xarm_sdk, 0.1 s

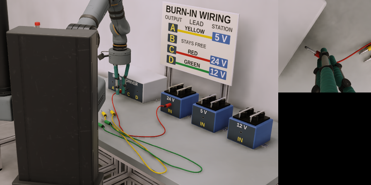R 611 -62 56, 0 0 -100, -77 -64 0, 18. Base. Camera -1165 -373 714, 93 12 -35, 13 -99 3
arm.set_servo_cartesian([610.7, -62.3, 55.7, 179.7, -0.1, -50.2])
arm.set_gripper_position(120)
base.move(0.0, 0.0, 0.0)

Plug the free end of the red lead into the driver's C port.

arm.set_servo_cartesian([620.8, -60.7, 55.7, 179.8, -0.1, -50.8])
arm.set_gripper_position(0)
base.move(0.0, 0.1, 0.0)
